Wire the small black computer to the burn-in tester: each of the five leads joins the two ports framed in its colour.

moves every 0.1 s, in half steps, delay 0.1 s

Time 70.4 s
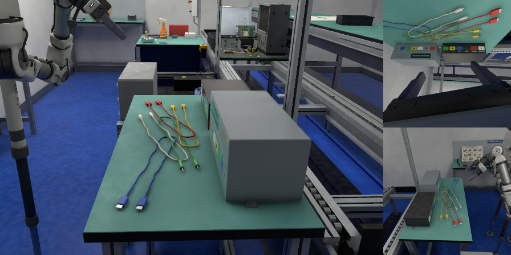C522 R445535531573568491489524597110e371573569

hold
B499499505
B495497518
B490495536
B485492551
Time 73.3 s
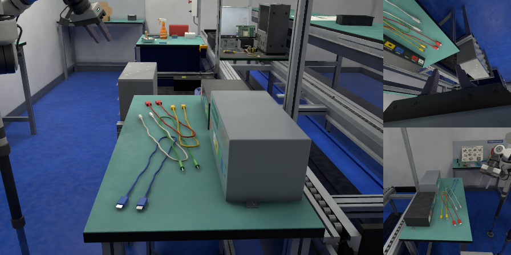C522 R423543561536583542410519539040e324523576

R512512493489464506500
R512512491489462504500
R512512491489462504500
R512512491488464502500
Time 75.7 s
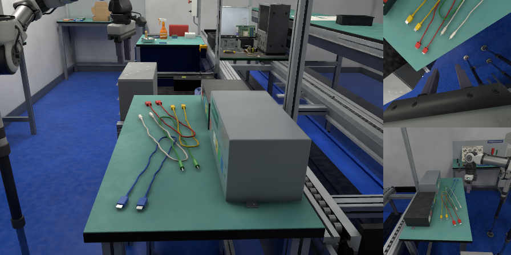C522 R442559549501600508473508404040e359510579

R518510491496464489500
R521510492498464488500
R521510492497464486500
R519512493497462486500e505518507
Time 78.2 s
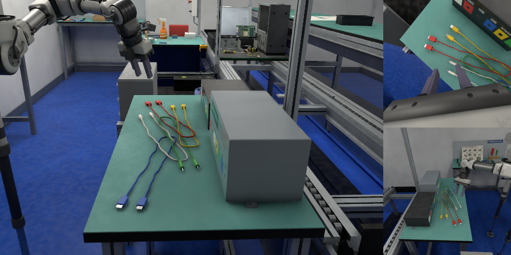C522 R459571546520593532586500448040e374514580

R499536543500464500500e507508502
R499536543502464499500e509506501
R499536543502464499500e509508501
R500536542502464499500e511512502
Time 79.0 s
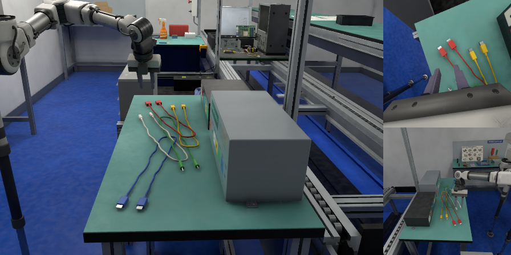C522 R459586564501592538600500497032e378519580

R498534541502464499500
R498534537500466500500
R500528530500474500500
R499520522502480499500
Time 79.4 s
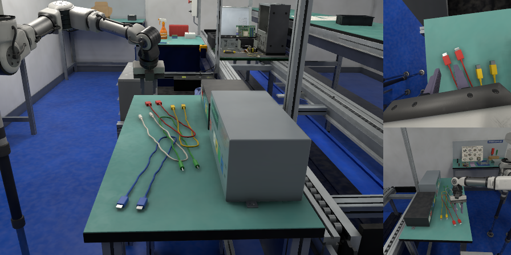C522 R458593571492592538598500520032e381524581

R500510511502490499500e506498498
hold
R500500500500500500500
hold
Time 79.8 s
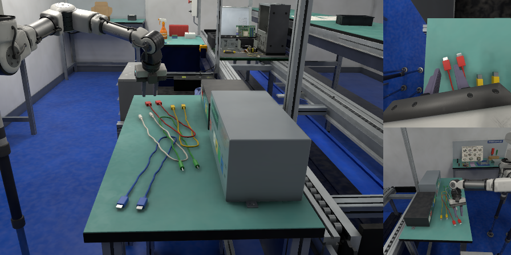C522 R458596575487592537595500532032e382525581

R500502500
R499514503500498500500
R496530506500496500500
R496536508500496500500
R496534508500496500500
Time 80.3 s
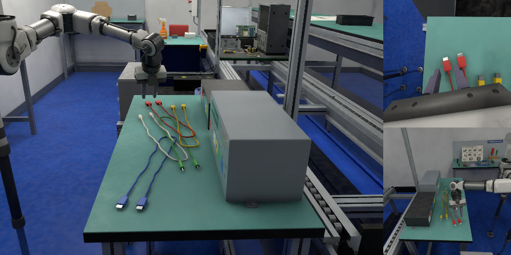C522 R458599576487592537594500534032e382527582

R496530506
R496524506
R498516505
hold
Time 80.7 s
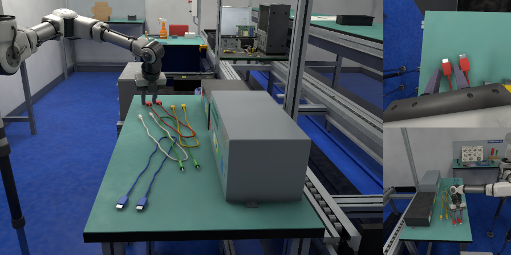C522 R457606577486592537594500535032e382531582

hold
R500498500500500500468
hold
hold
hold
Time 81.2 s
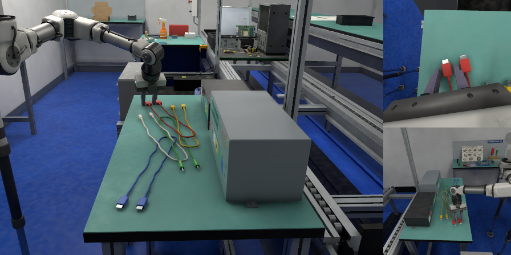C522 R457606578486592537594500535031e382531582

hold
hold
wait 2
R504474492e503482497
R507446483500502500500e504466492
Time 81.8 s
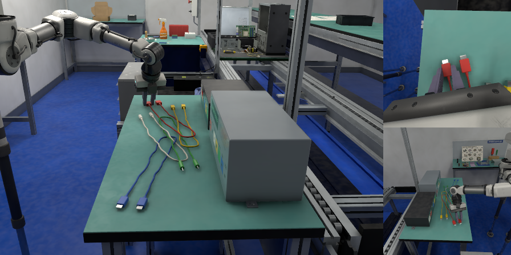C522 R457606578486592537594500535020e382531582

R514426467500510500500e507458489
R520428455500520500500e512462487
R525450446500528500500
R526478444501534502500
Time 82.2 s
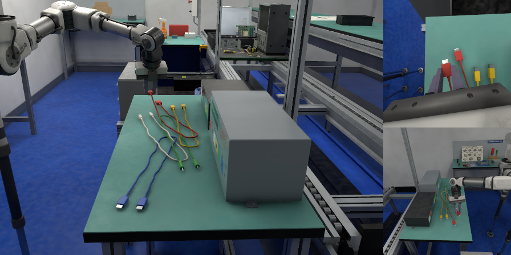C522 R460593571489592538596500528020e383523580

R528496443501538502500
R528500441500540500500
R528500441497540499500e521498492
R528498441497540499500e524494489
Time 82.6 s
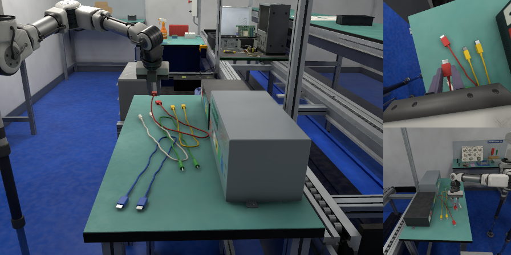C522 R466590559499592540600501502020e388522579

R528500441500538500500e526494489
R529500439500538500500
R527500439500540500500
R527500439500540500500
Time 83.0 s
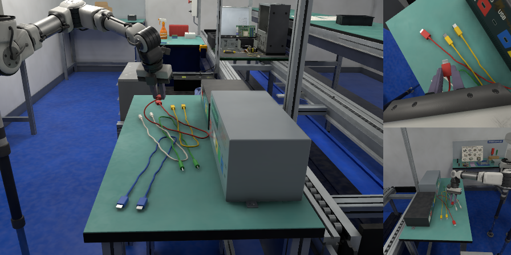C522 R472590545511592538596500470020e394521576

R527500439500538500500
R527500439500538500500e528500488
R527500439500540500500e527498486
R527498439500540500500e527500486
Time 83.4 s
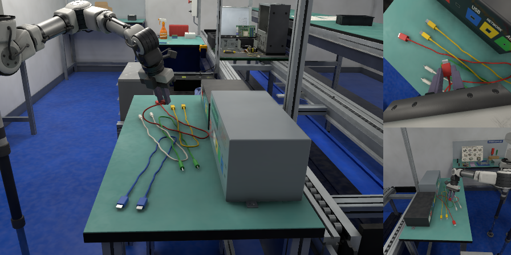C522 R478590532522592533583500444020e400522574

R528498437497540499500e527506486
R526498437497538499500e527506486
R526500437500538500500e529506485
R526500437500538500500e530506483
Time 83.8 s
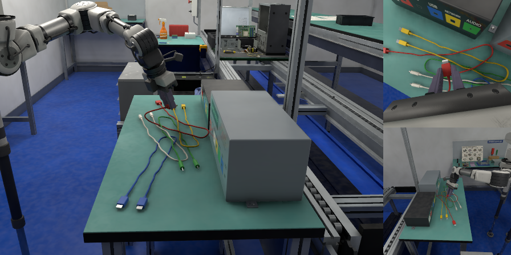C522 R484590519530592525564500423020e405523571

R527500439500540500500e528508483
R524500438500540500500e528510483
R524500438500540500500e528510483
R526500437500538500500e528510483
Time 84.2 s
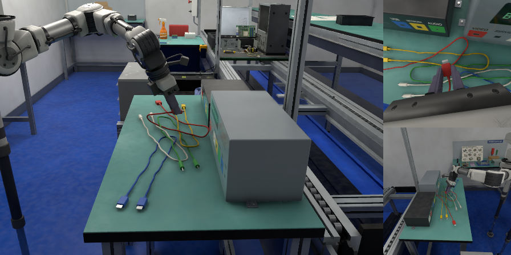C522 R489590506536592516539500408020e412524567

R529504445500536500500e526512484
R534512452497536499500e524518485
R543526472498530501500
R550532490500522500500
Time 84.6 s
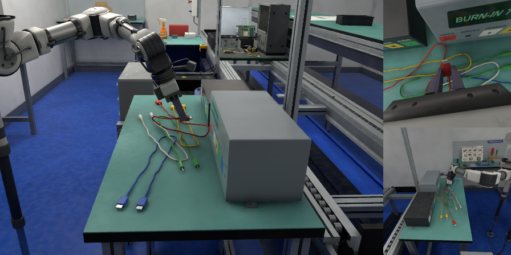C522 R496591495539592505513500401020e418527564

R551524501500512500500
R543508501
R526500501
hold
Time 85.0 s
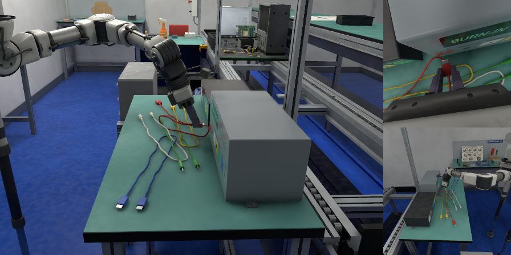C522 R505596495539592502506500400020e422532561

hold
hold
hold
hold
